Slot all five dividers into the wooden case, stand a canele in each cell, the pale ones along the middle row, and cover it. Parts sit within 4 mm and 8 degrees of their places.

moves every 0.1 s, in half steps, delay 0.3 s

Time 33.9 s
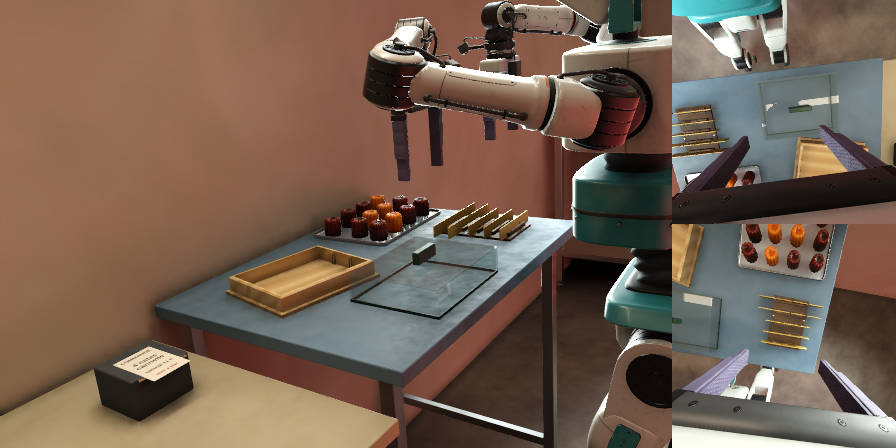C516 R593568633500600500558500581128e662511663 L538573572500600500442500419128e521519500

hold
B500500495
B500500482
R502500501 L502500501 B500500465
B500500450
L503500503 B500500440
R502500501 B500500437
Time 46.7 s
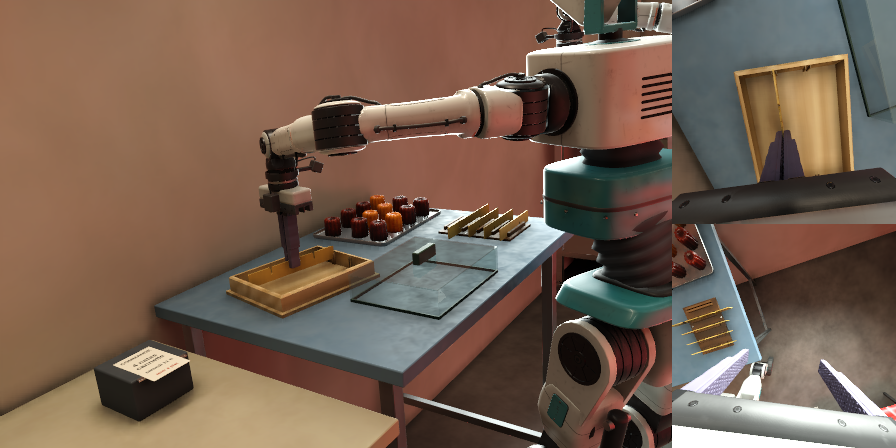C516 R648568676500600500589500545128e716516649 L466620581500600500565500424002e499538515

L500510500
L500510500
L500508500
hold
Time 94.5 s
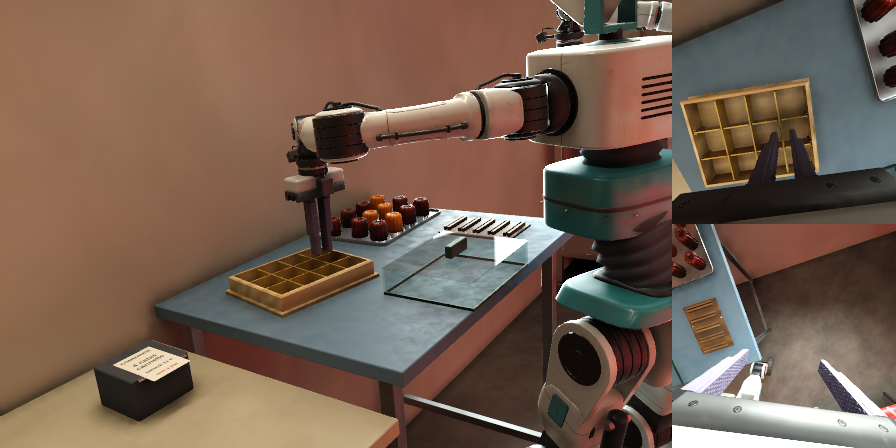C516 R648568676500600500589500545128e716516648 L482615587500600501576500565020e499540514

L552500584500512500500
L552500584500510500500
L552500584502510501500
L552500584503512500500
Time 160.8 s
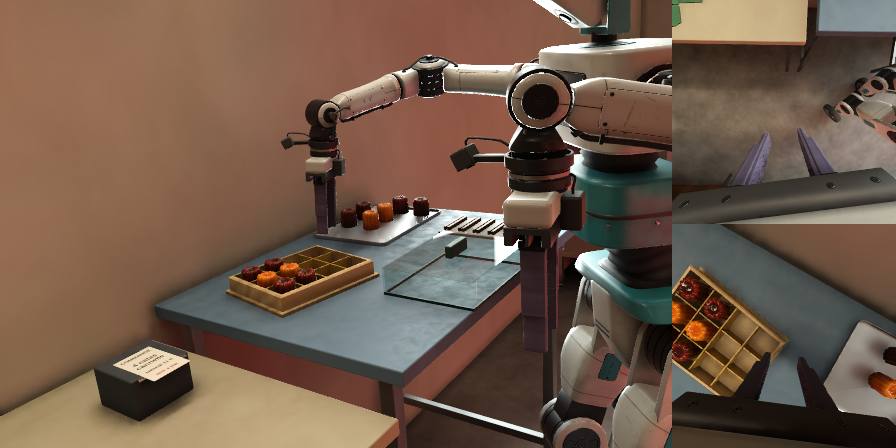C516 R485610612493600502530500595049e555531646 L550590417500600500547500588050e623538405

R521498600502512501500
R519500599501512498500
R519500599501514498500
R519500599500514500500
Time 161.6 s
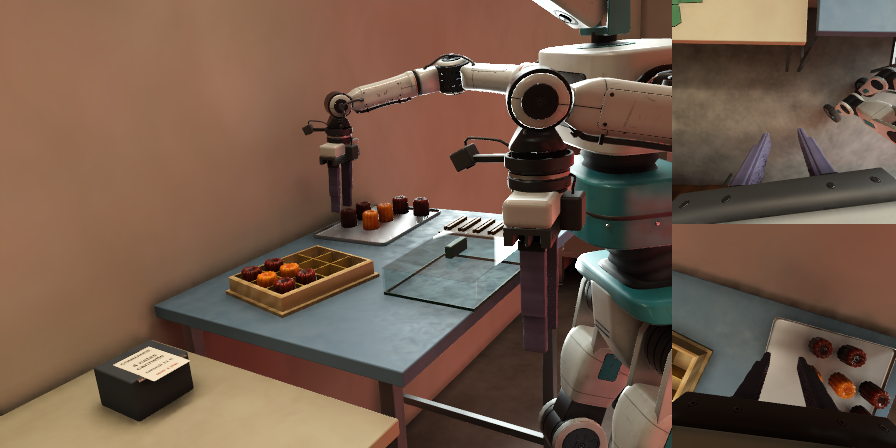C516 R494610660494600503550500587049e572533665 L550590417500600500547500588050e623538405

R506518531
R500516510
R499508502
hold
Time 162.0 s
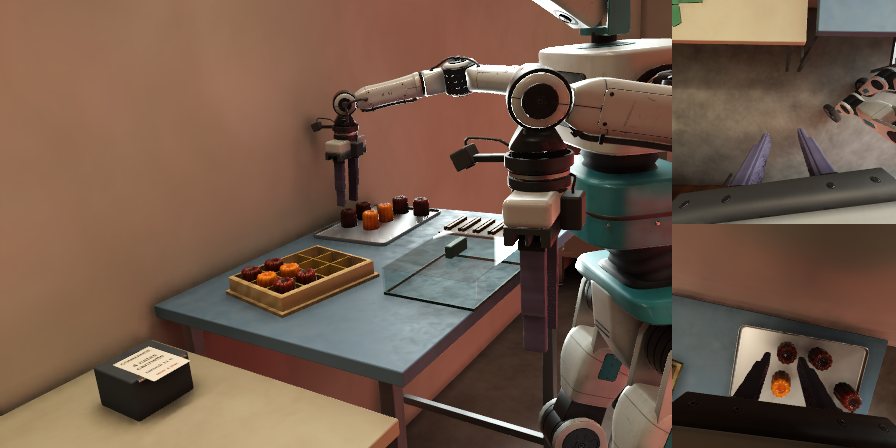C516 R498612676493600504556501583049e577534668 L550590417500600500547500588050e623538405

hold
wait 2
R500512500500502500500
R500522503
R500526503500502500500
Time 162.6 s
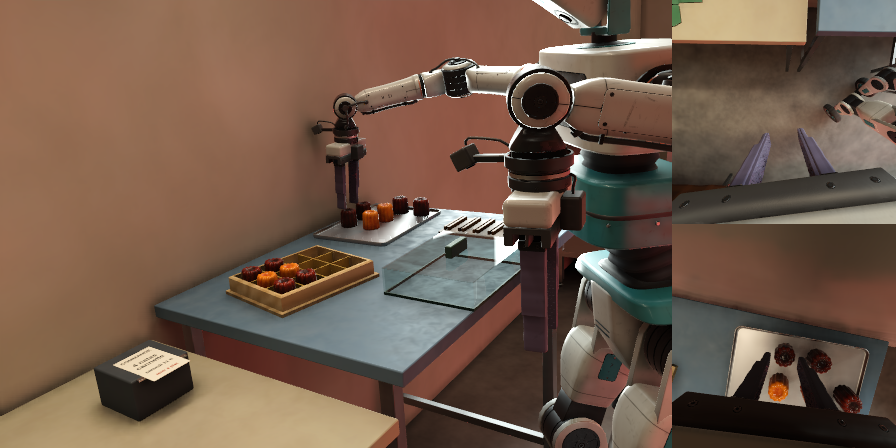C516 R498613677493600504556500583049e577535668 L550590417500600500547500588050e623538405

R499524502502502501500
R500514500
R500504500
hold
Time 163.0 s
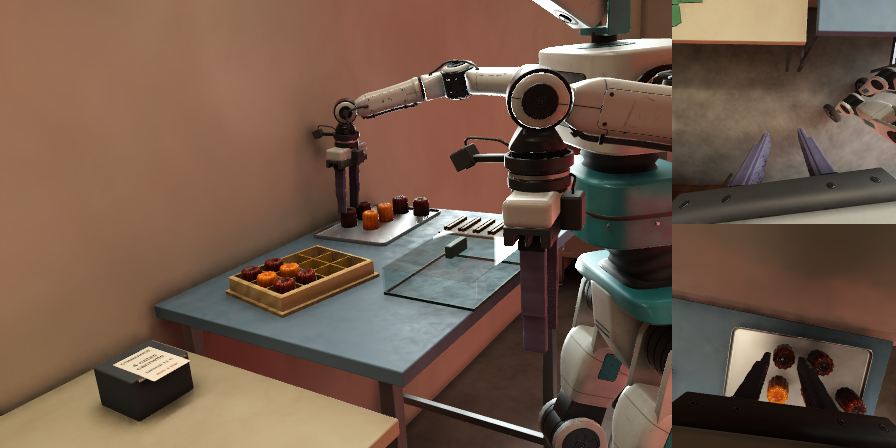C516 R498617677494600504557500582049e576537668 L550590417500600500547500588050e623538405

R500500500500500500493
hold
hold
hold
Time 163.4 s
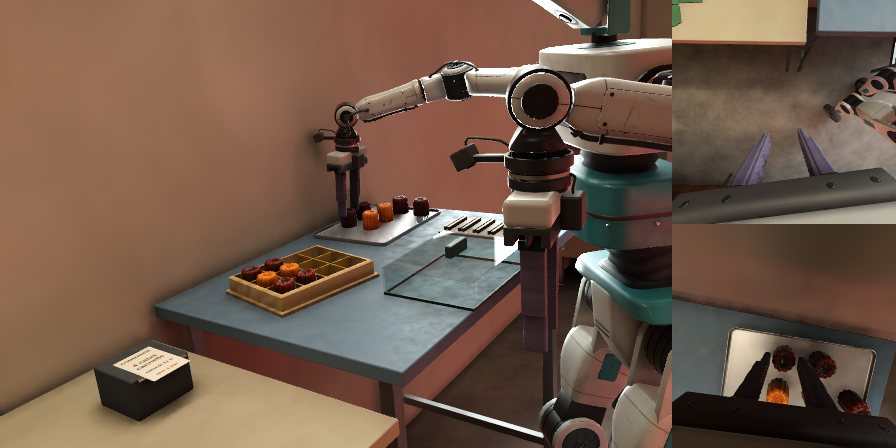C516 R498619677493600505557500582049e576537668 L550590417500600500547500588050e623538405

hold
hold
R500500500500500500493
hold
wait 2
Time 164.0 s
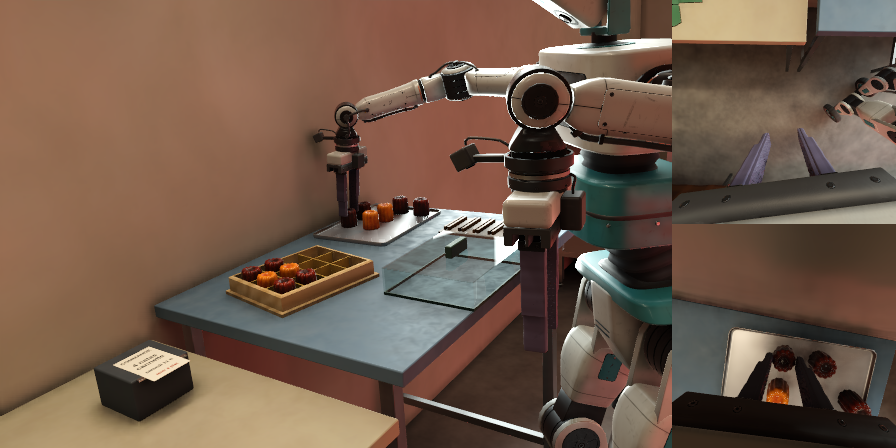C516 R498619677493600505557500582042e576537668 L550590417500600500547500588050e623538405

hold
hold
R500488500
R500472500
R498448499e500476500
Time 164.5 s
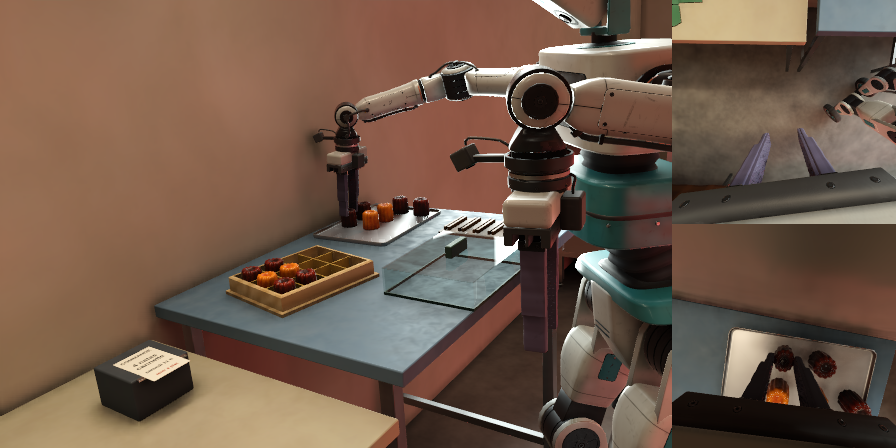C516 R498619677493600505557500582036e576537668 L550590417500600500547500588050e623538405

R496430492
R486438460498494499500
R475460430498488499500
R466482412501484498500
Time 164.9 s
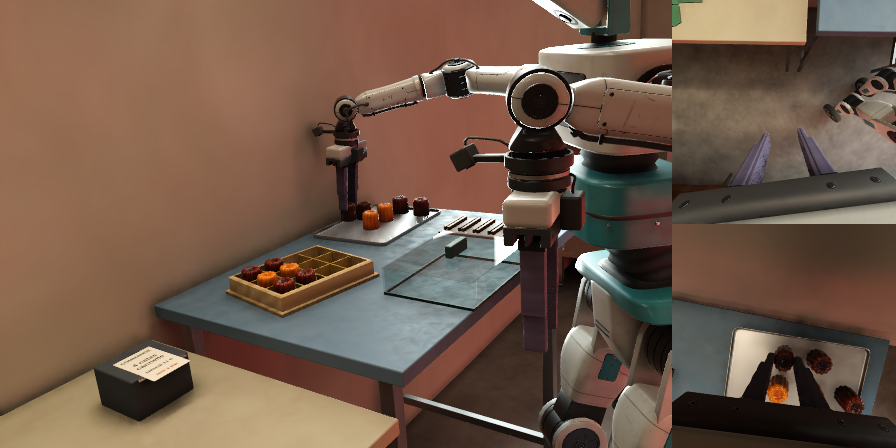C516 R498613677493600505557500582036e577535668 L550590417500600500547500588050e623538405

R464494405500482500500
R464500403500482500500
R464500403500482500500
R464500403498482499500
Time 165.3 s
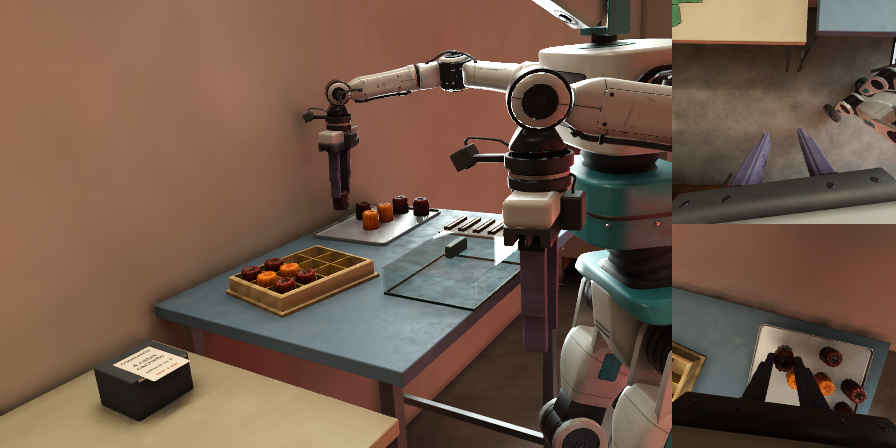C516 R493603664493600504550500586036e572531665 L550590417500600500547500588050e623538405

R465500404497482500500e457490452
R464500405499484502500e458490447
R462498404502484501500e457502442
R464500403500482500500e455506435
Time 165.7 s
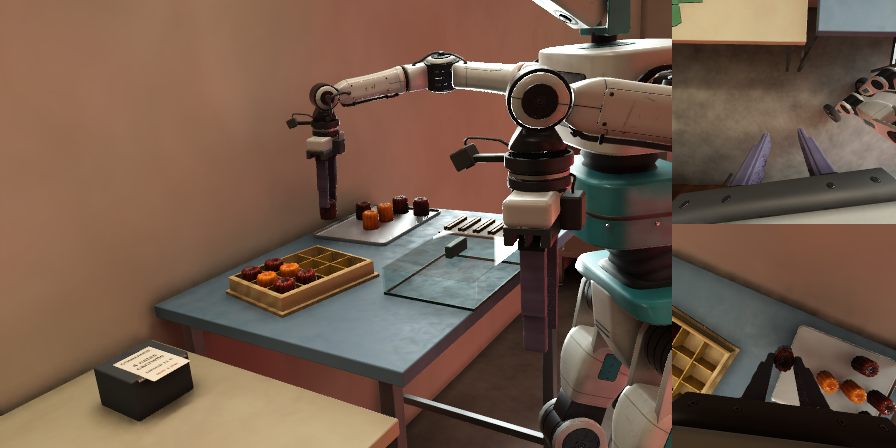C516 R485603642493600503538500593036e562530656 L550590417500600500547500588050e623538405

R465500404500482500500e461504431
R465498404499482502500e462506427
R465500404499482502500e465508420
R466500412499484502500
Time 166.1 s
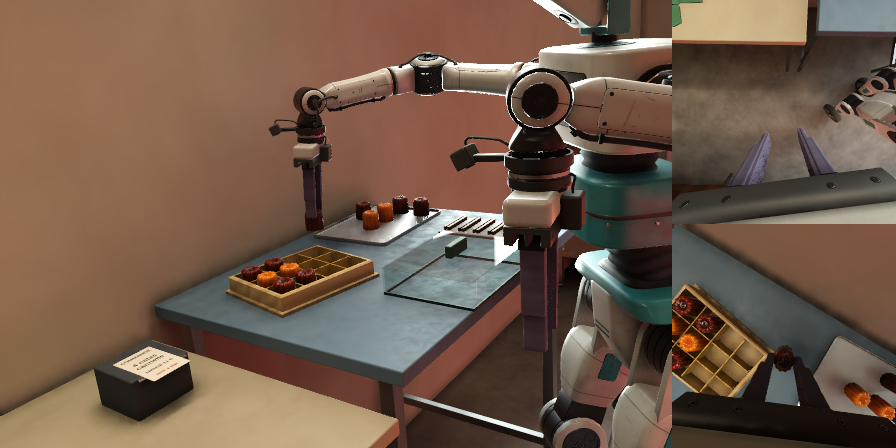C516 R477603620493600502525500597036e552530642 L550590417500600500547500588050e623538405

R471500425500486500500
R481502448500490500500
R489504470
R495502488500498503500
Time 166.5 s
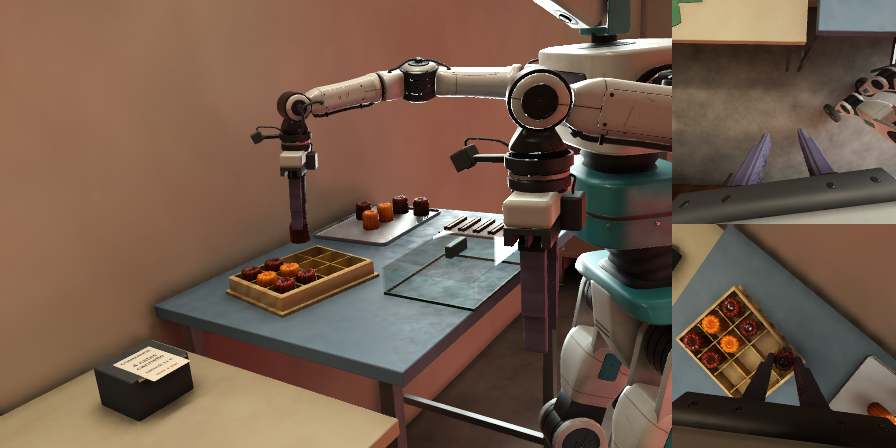C516 R469603599493600501512500599036e545531624 L550590417500600500547500588050e623538405

hold
hold
hold
hold
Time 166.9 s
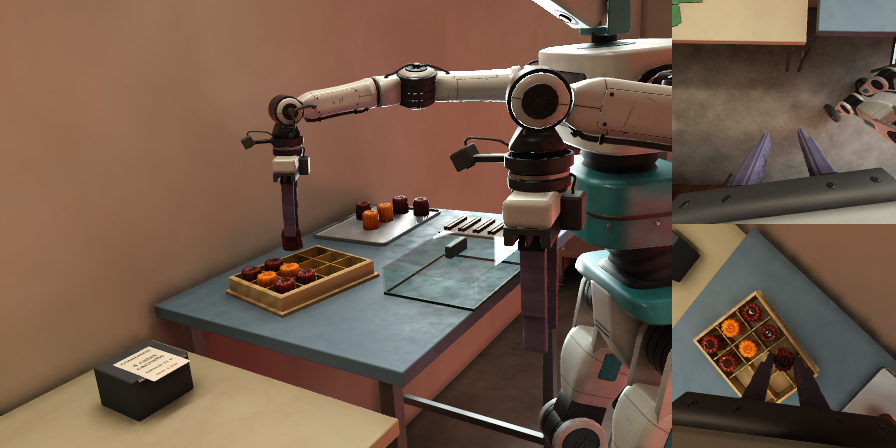C516 R466604591493600501507500600036e542533615 L550590417500600500547500588050e623538405

hold
R500508500
R500520500
R500536500
R500546500
R502544501
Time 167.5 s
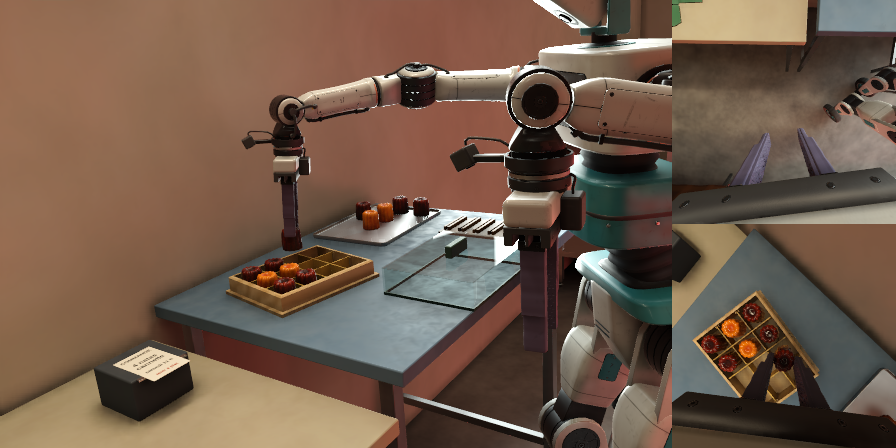C516 R466604591492600500507500600036e543533615 L550590417500600500547500588050e623538405

R499538502
R499528502
R500518500
hold
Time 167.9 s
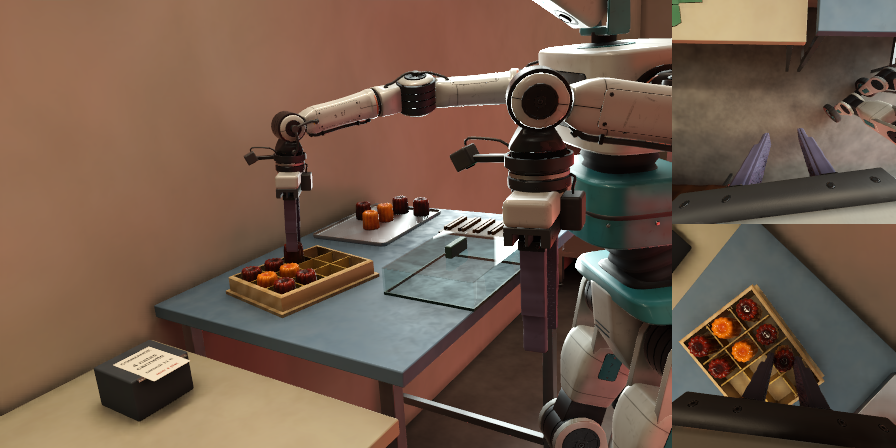C516 R466613591492600500507500600036e542538615 L550590417500600500547500588050e623538405

hold
R500500500
hold
R501500498500500500513
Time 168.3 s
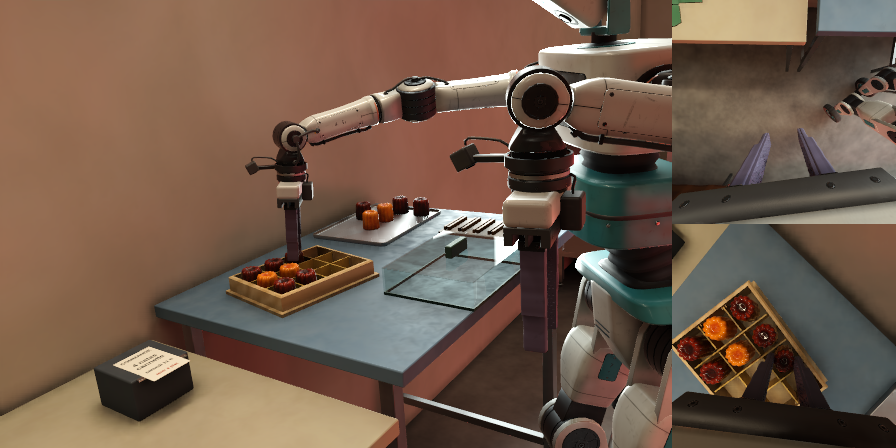C516 R466618591492600501507500600036e542540615 L550590417500600500547500588050e623538405

hold
hold
hold
R500498500
R500488500
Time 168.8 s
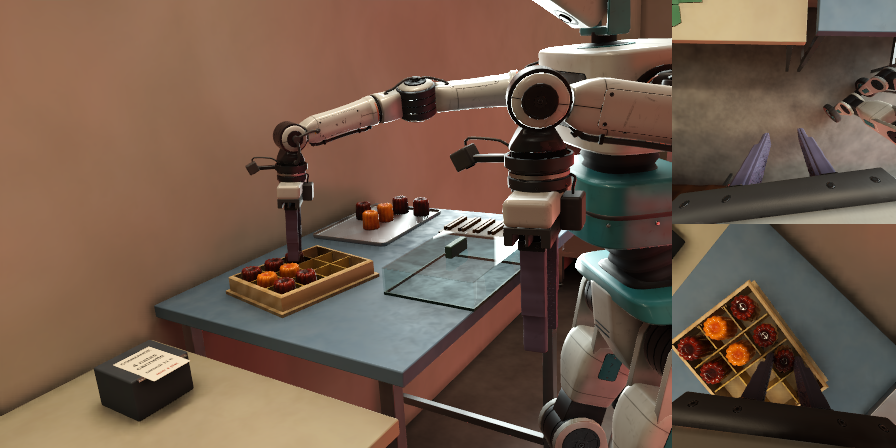C516 R466618591492600501507500600047e542540615 L550590417500600500547500588050e623538405

R502476504500502500500
R514466524498504499500
R527464546498508499500
R542478568500514497500
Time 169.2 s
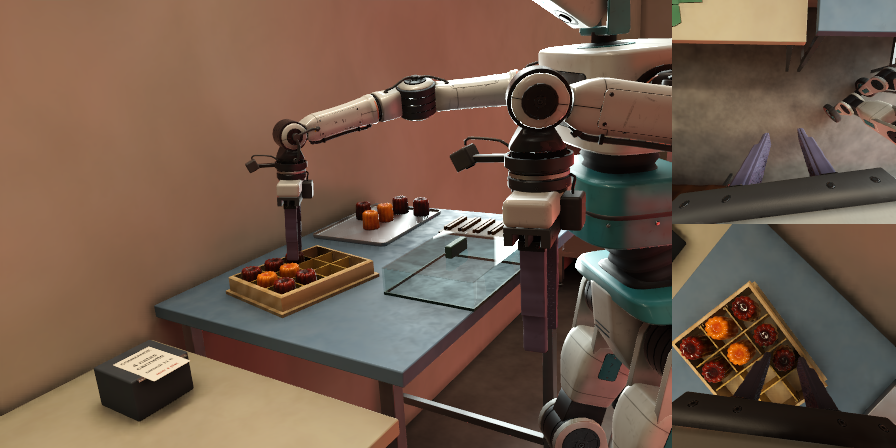C516 R466616591492600501507500600049e542540615 L550590417500600500547500588050e623538405

R553492583498516496500
R556500590498516496500
R557502591498516496500
R556500590498516496500e550490578
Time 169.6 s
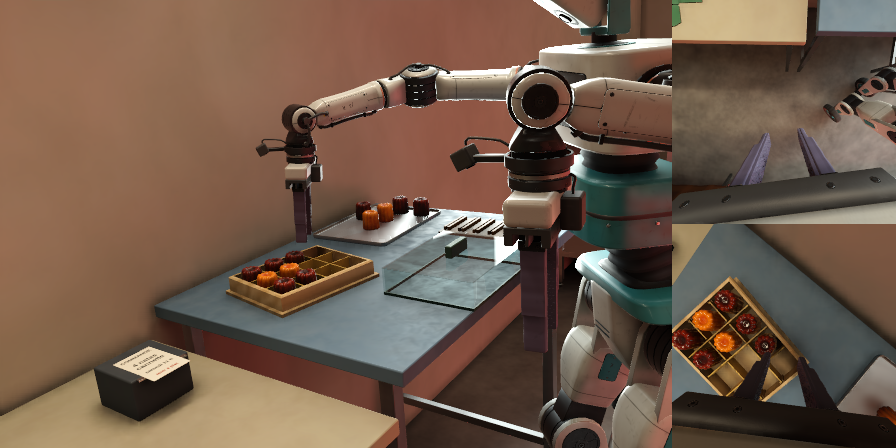C516 R473610603493600501515500599049e546534629 L550590417500600500547500588050e623538405

R556500590498516496500e554488570
R555500587500518497500
R556500590501518496500
R556500590499516494500
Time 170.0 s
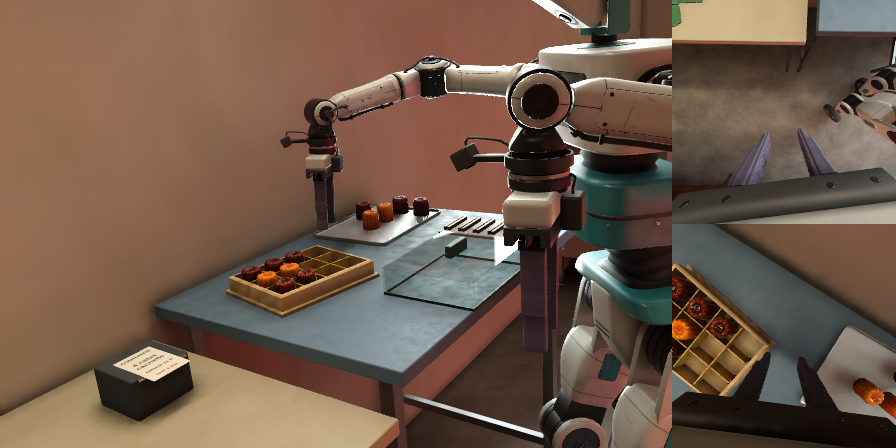C516 R486610623495600500528501596049e557532649 L550590417500600500547500588050e623538405

R556500590498516496500
R554500589500516497500
R554500589501516496500
R551504583501516496500
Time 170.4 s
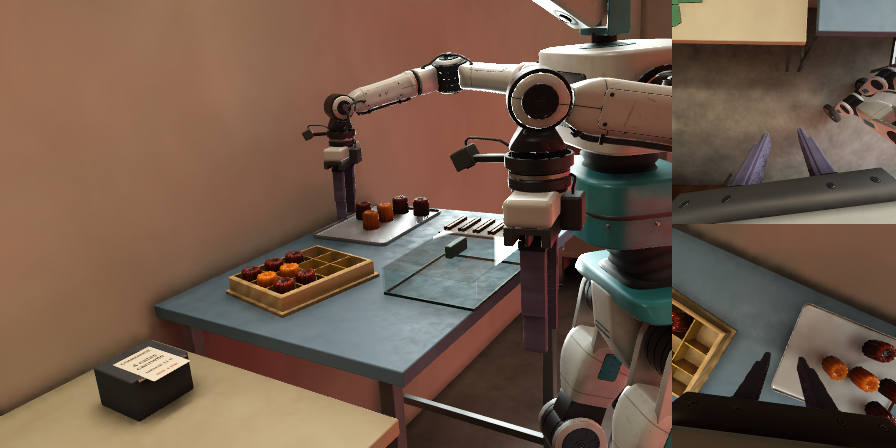C516 R498610643497600500540501592049e570532663 L550590417500600500547500588050e623538405

R544506570500514497500
R527514543
R510520516501504498500
R502516504501502498500
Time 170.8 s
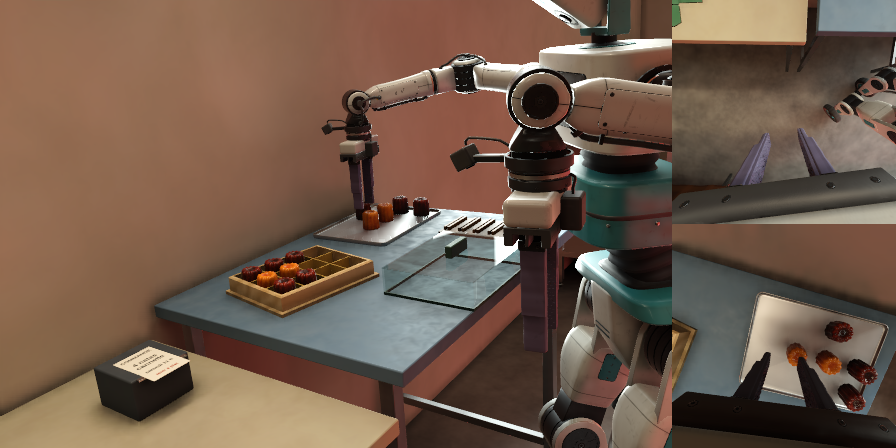C516 R509610661499600500550501587049e583534672 L550590417500600500547500588050e623538405

hold
hold
hold
hold
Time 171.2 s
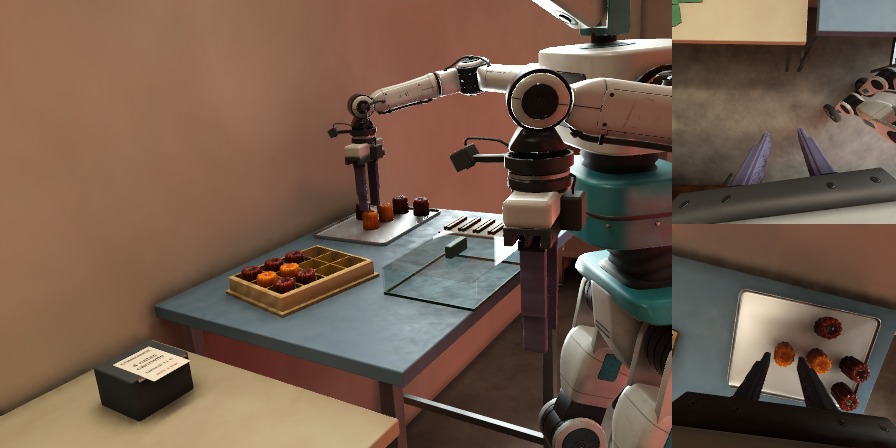C516 R512614666500600500554500584049e586535674 L550590417500600500547500588050e623538405

R500510500
R499520502
R499526502
R500524500
R502514501
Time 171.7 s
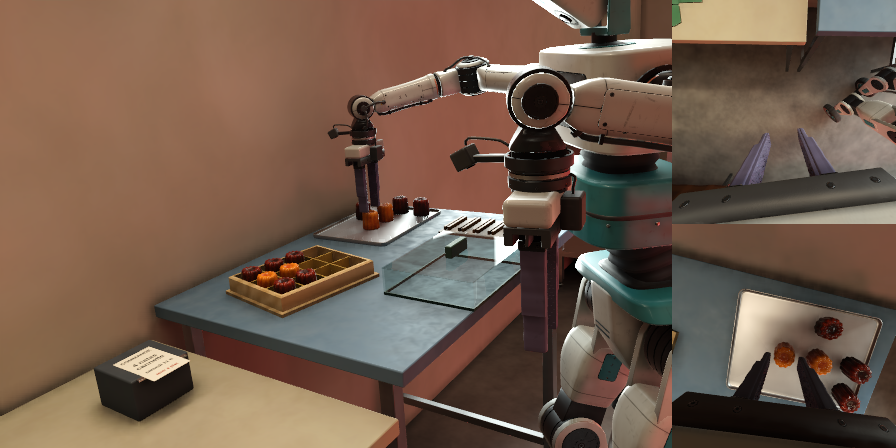C516 R512615666500600500553500585049e586535674 L550590417500600500547500588050e623538405

hold
hold
R500500500500500500493
hold
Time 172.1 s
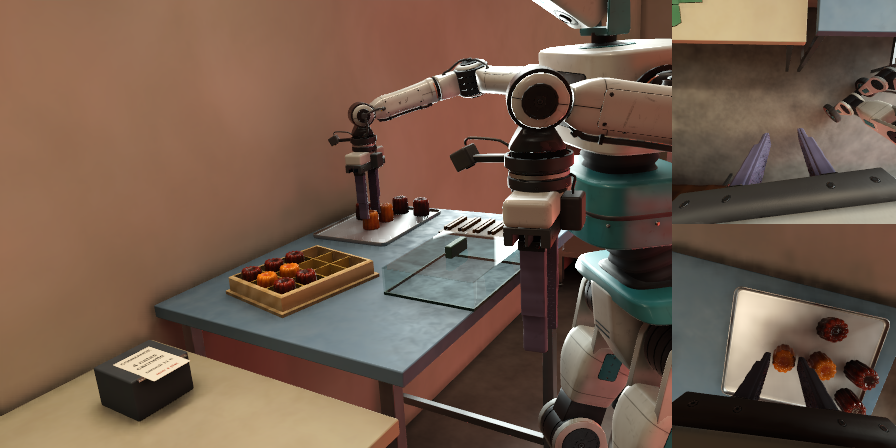C516 R512619667500600500553500585049e586537673 L550590417500600500547500588050e623538405

hold
hold
hold
hold
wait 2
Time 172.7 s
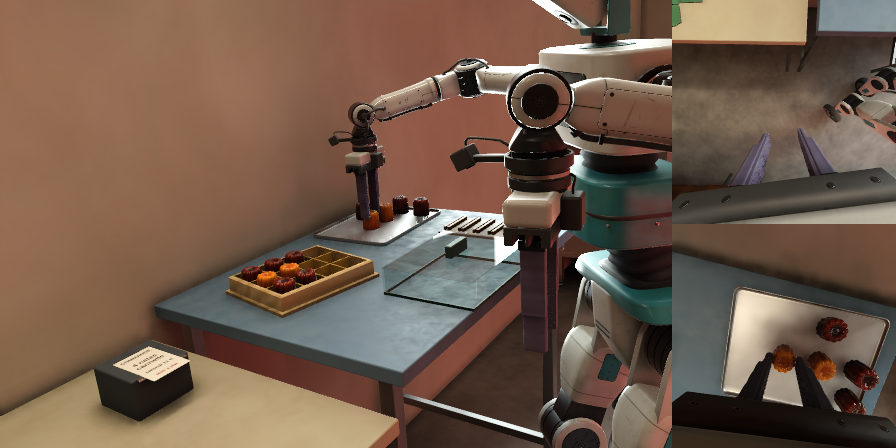C516 R512619667500600500553500585042e586537673 L550590417500600500547500588050e623538405

R500500500500500500493
hold
hold
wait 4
R500488500
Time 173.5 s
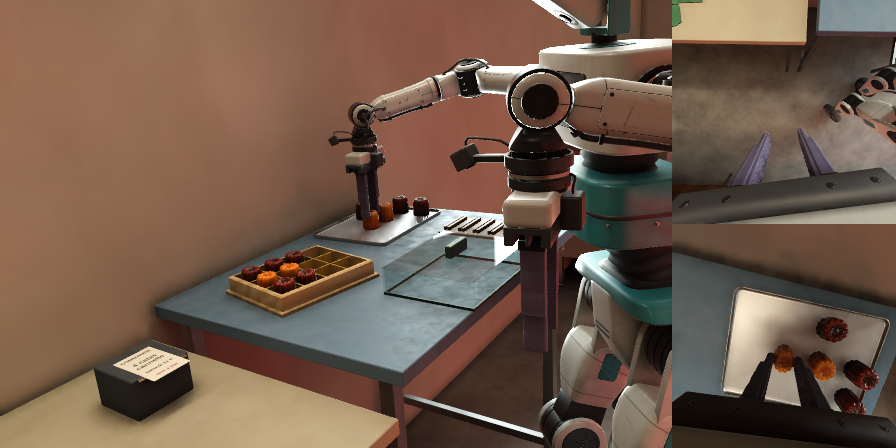C516 R512619667500600500553500585038e586537673 L550590417500600500547500588050e623538405

R498472499
R498446499e507478501
R495428491
R483438460500494500500
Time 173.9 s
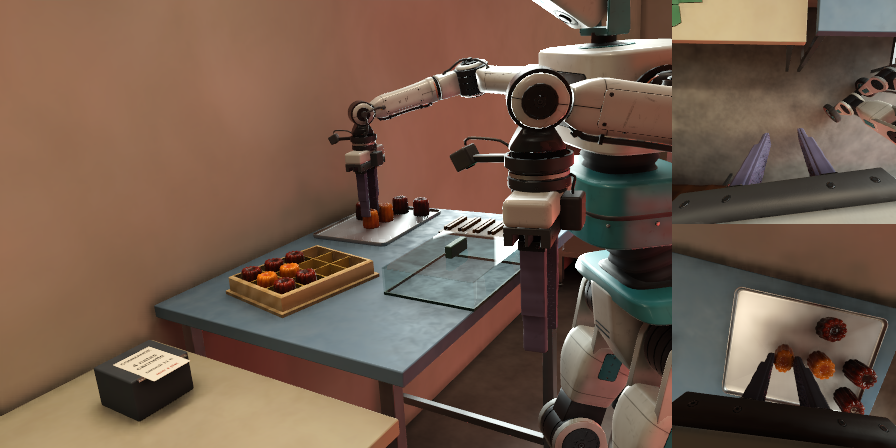C516 R512617667500600500553500585036e586536674 L550590417500600500547500588050e623538405

R470464426500488500500
R461484409500486500500
R460496404500484500500
R458500403500484500500
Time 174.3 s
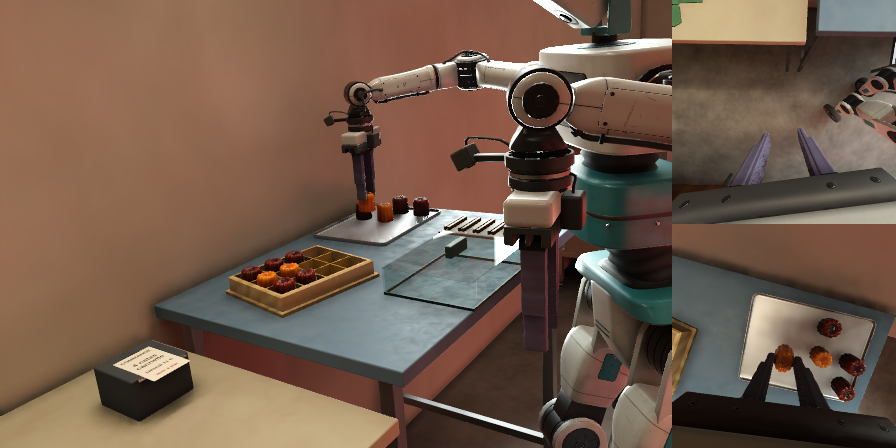C516 R510604661500600500551500586036e585532673 L551590417500600500547500588050e623538405

R458500403500484500500
R458500403500484500500
R460500404499484502500e444492446
R460500404499484502500e446490440
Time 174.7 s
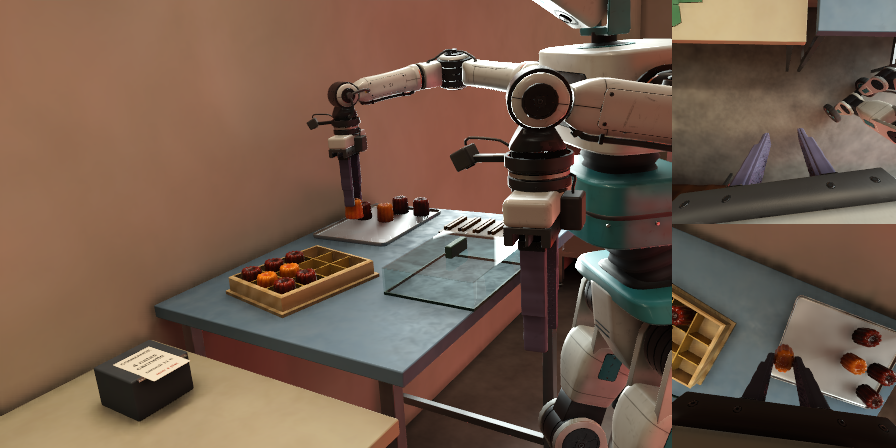C516 R502603642500600500541500591036e573530665 L550590417500600500547500588050e623538405

R460500404500484500500
R458500403500484500500
R458498403499484502500
R460498404499484502500
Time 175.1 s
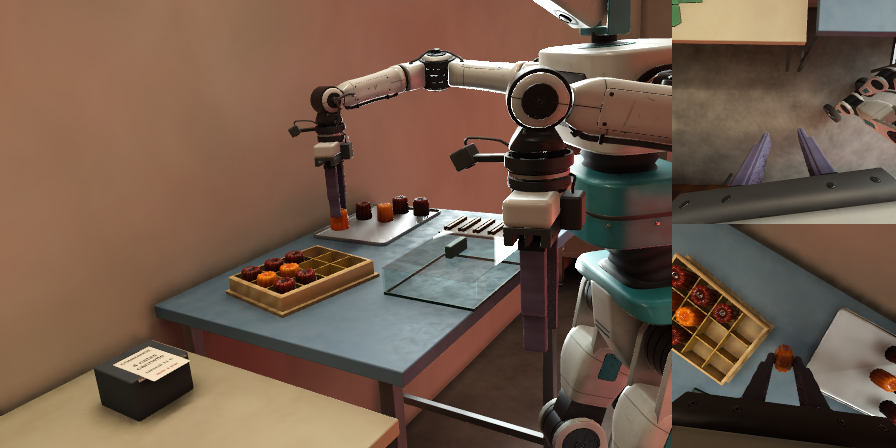C516 R491603618500600500528500596036e560528653 L550590417500600500547500588050e623538405

R461500406499484502500
R462500411500486500500
R466500422502488501500
R476502447500492503500
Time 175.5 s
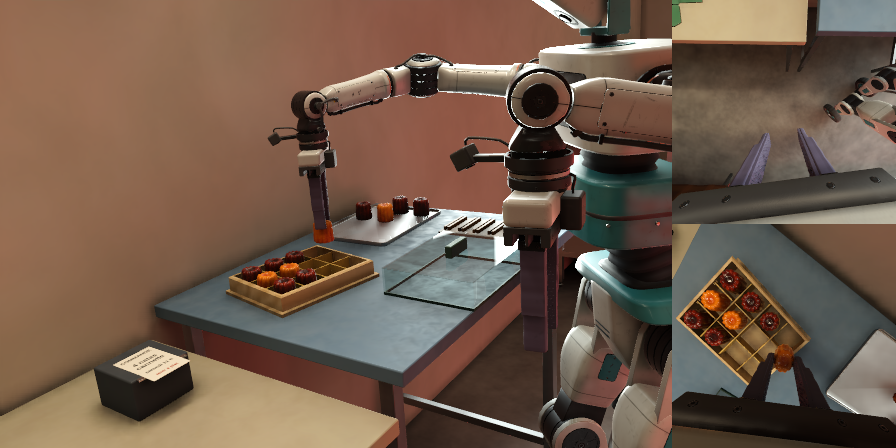C516 R482603596500600500516500599036e549529635 L550590417500600500547500588050e623538405

R487504471499494502500
R493502489
hold
hold
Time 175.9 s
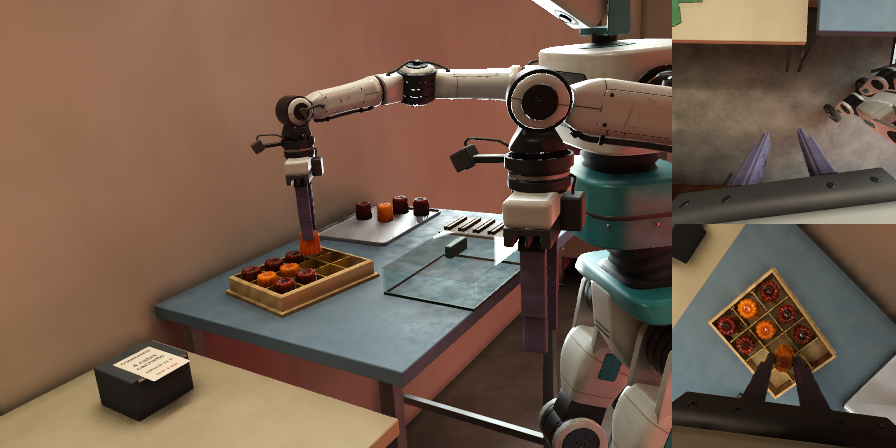C516 R476604581500600500508500600036e543532616 L550590417500600500547500588050e623538405

hold
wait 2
R500508500
R500518500
R500534500
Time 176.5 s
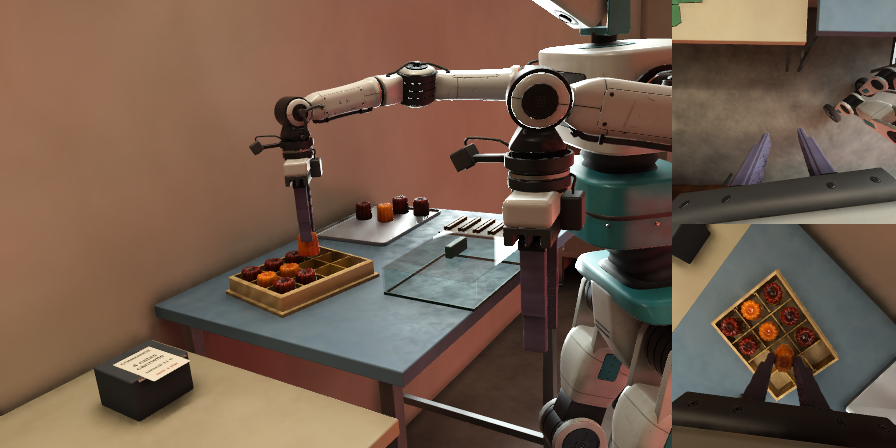C516 R476604580500600500507500600036e543532615 L550590417500600500547500588050e623538405

R500546500
R500546500
R500538500502500501500
R500526500
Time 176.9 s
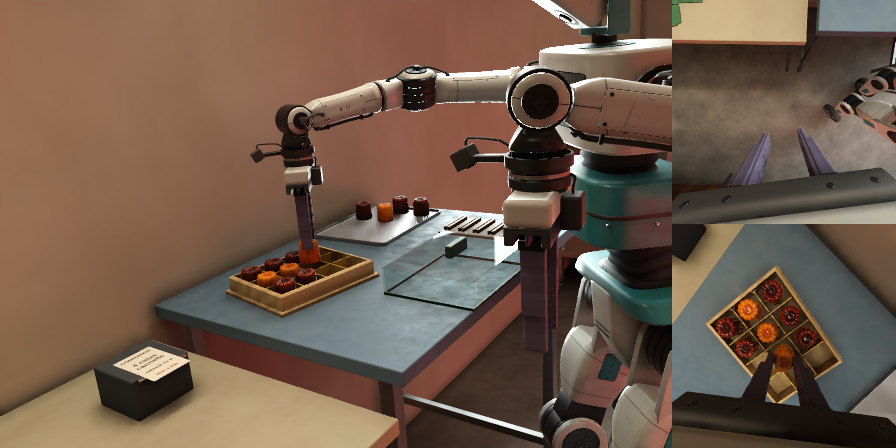C516 R476610580500600500507500600036e542534615 L550590417500600500547500588050e623538405

R500518500
hold
R500502500
hold
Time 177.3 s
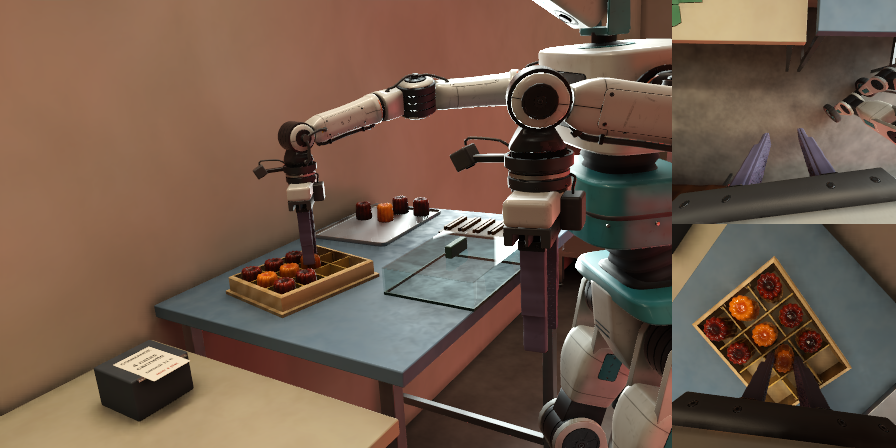C516 R476617580500600500507500600036e542539614 L550590417500600500547500588050e623538405

hold
R500500500500500500514
hold
hold
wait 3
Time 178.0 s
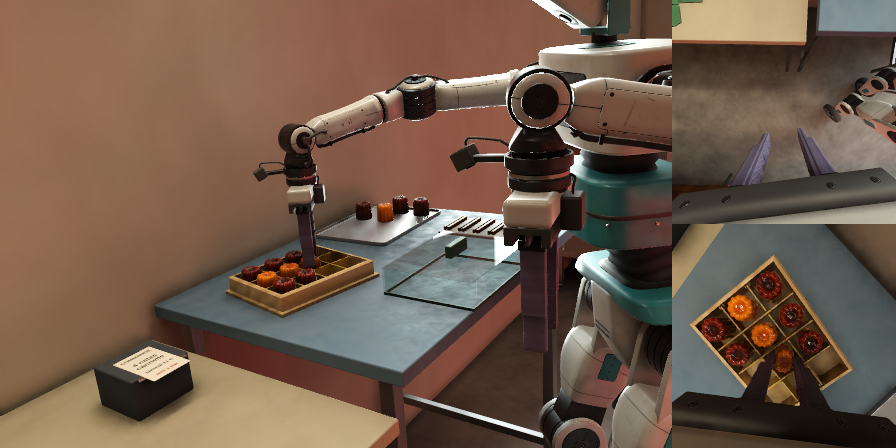C516 R476618580500600500507500600036e542539614 L550590417500600500547500588050e623538405

R500492500
R500480500
R506468515500502500500
R513462541500508500500
R520470571500512500500e518468572
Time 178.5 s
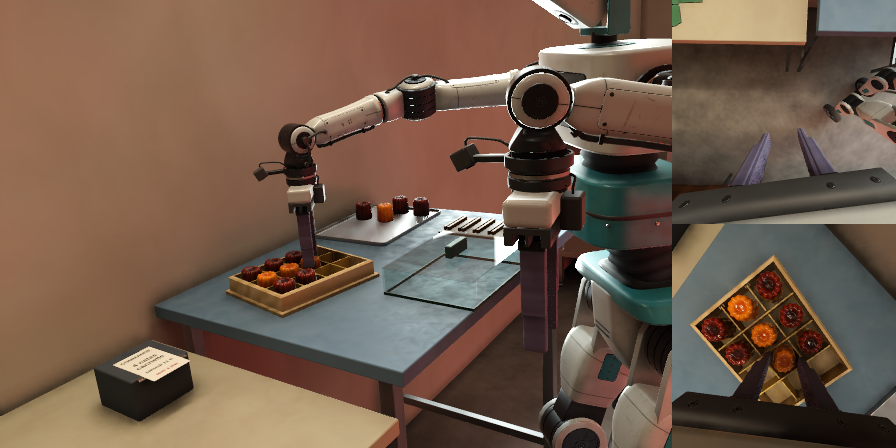C516 R476617580500600501507500600050e542539614 L550590417500600500547500588050e623538405

R527488593500516500500
R531498601502518501500
R531500604502518501500
R533500605502518501500
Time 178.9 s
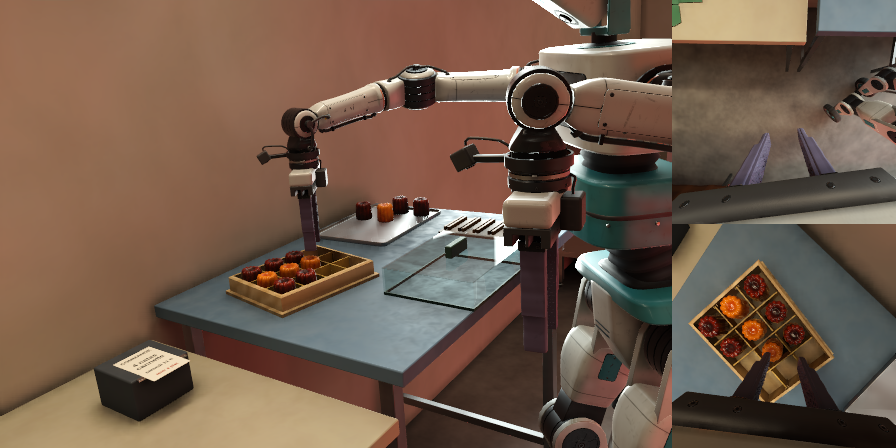C516 R478610589499600501512499599050e544533624 L550590417500600500547500588050e623538405

R533500605500518500500
R530500605500516500500
R530502605502516501500
R531502604502518501500
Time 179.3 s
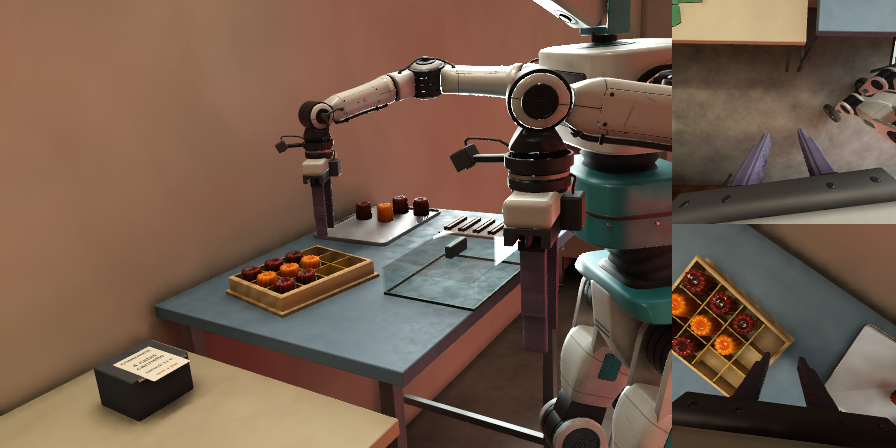C516 R485610612498600502526499597050e553531644 L550590417500600500547500588050e623538405

R531500604502518501500
R530498602502518501500e550500544
R530498602502518501500e549496538
R531500604502518501500
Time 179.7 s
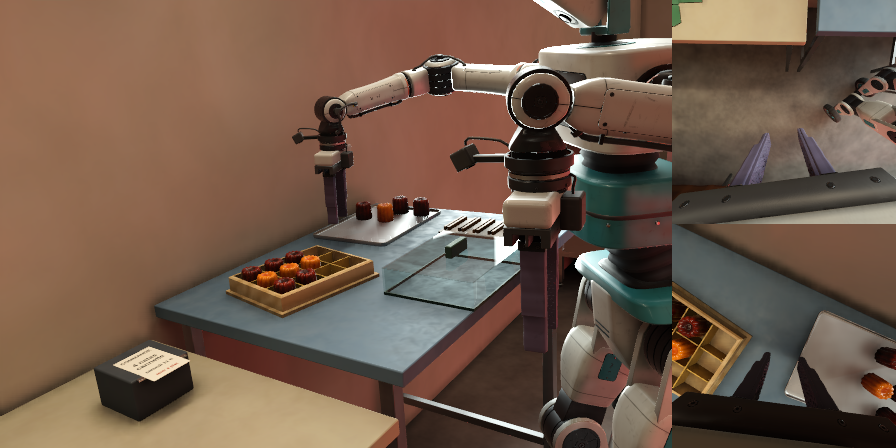C516 R492610636497600502539499592050e565532658 L550590417500600500547500588050e623538405

R530500605502518501500
R530502605502516501500
R531502604500516503500
R529500599500518503500
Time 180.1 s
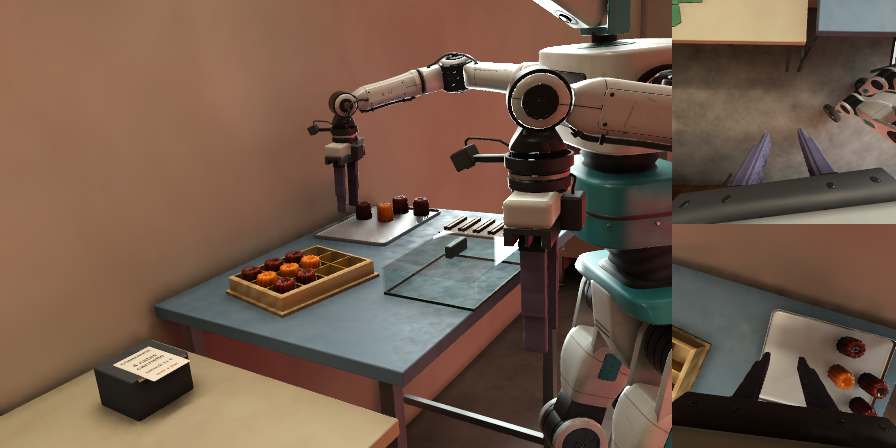C516 R499610659496600503551499586050e576532668 L550590417500600500547500588050e623538405

R527502593502516501500
R521508569502512501500
R509518536502506501500
R503520513
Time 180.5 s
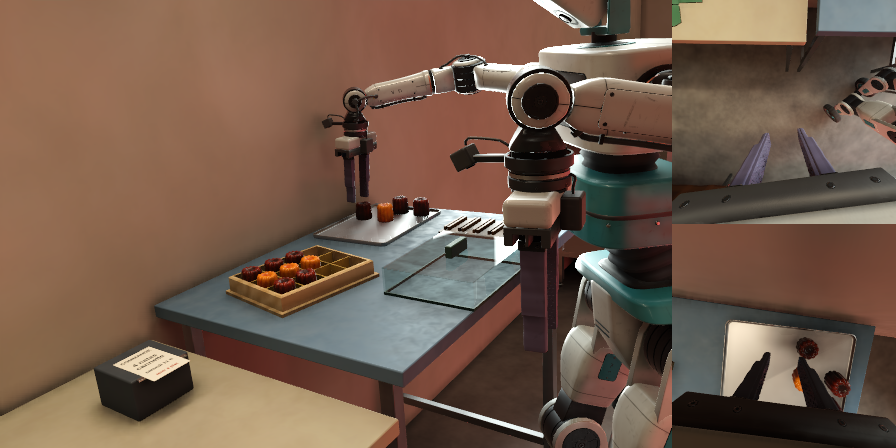C516 R505610679494600504561500579050e584534673 L550590417500600500547500588050e623538405

hold
R500502500
hold
hold
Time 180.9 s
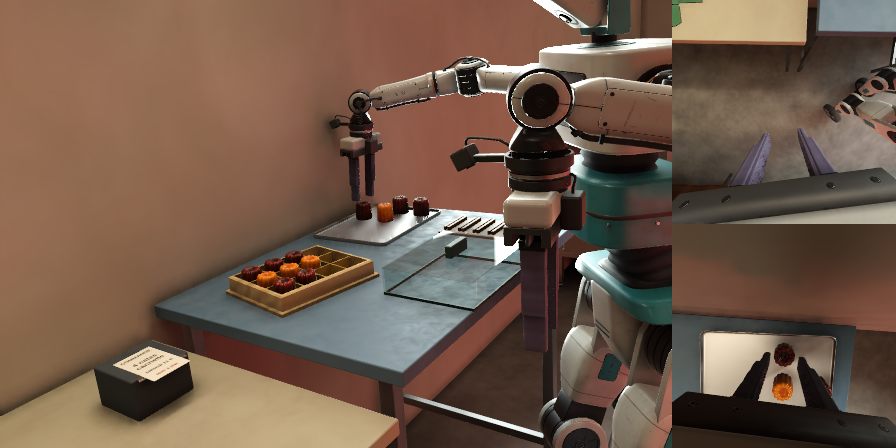C516 R509613692494600505566500575050e586536674 L550590417500600500547500588050e623538405

hold
R499510502
R499520502
R500524500
R500522500
